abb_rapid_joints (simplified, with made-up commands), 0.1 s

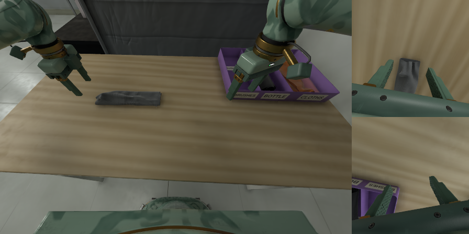R joints 123 49 -93 116 140 -113 80, 486 -205 134, 1 0 -100, -41 91 0, 77. L joints 108 59 -84 95 131 -119 -15, 564 351 90, 0 1 -100, 100 -1 0, 69. Torso joints 165. Base. Head 0 57. Camera 219 0 402, 54 0 -84, 0 -100 0
T_ROB_R: MoveAbsJ [123.1,49.2,-93.4,116.1,140.0,-113.5,79.9], v10, fine, tool0;
T_ROB_R: g_MoveTo 77.0;
T_ROB_L: MoveAbsJ [107.9,58.7,-83.9,94.5,130.6,-119.0,-14.7], v10, fine, tool0;
T_ROB_L: g_MoveTo 69.0;
Set_torso [165.1];
Set_base [0.0,0.0,0.0];
Set_head [-0.1,57.2];

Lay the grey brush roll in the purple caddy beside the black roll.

T_ROB_R: MoveAbsJ [120.9,41.8,-91.5,111.3,139.1,-112.9,74.0], v300, fine, tool0;
T_ROB_L: MoveAbsJ [107.7,58.3,-84.0,94.7,130.4,-118.7,-14.2], v30, fine, tool0;
Set_head [-0.3,57.2];
